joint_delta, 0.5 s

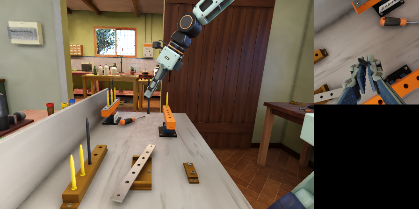R joints 46 26 23 107 0 20 -19, 583 -231 191, 50 -7 -86, -13 -99 0, 6. Torso joints 346. Base. Camera 457 424 293, 14 -97 -22, -99 -15 3

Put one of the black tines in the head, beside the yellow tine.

R694490580497555548353494 B500500500
